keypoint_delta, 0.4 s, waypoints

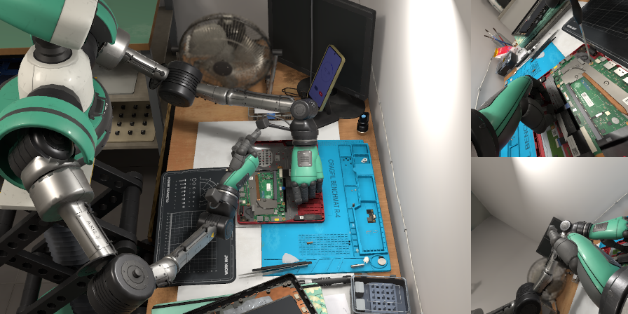R -68 1032 1193, -29 -35 89, 95 -17 25, 0, tips 54 100 77, 23 47 56, 5 45 53, -12 42 46, -29 40 44. L 86 1236 1175, 0 100 1, 3 -1 100, 1, tips 18 -35 106, 18 -59 108, 7 -43 74, -10 -40 65, -21 -39 59. Base. Camera 1246, -4 68 73, 100 6 0

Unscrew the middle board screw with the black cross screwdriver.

R522504508438499460433499472t501500500i500502499m500502499r500502499l499501500 L501506500498500507498500498i499497503m500500501r500500500l501501499 B500500500
